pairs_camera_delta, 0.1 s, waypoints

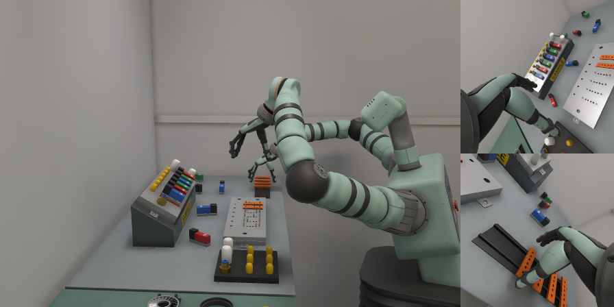R 130 104 1790, 0 97 23, -99 -2 11, 80, tips 13 -7 104, 18 86 105, 3 86 105. L 58 5 1240, 1 97 22, 91 9 -41, 81, tips 13 10 103, 18 -89 104, 3 -90 105. Base. Camera 549, 0 -97 -22

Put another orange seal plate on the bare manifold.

R: position x=+1 y=+3 z=+6 rotation rx=+0.1 ry=+0.1 rz=+0.0 grip=+1 thumb thumb_x=+0 thumb_y=+0 thumb_z=+0 index index_x=+0 index_y=+0 index_z=+0 middle middle_x=+0 middle_y=+0 middle_z=+0 | L: position x=+0 y=+0 z=+0 rotation rx=+0.0 ry=+0.0 rz=+0.1
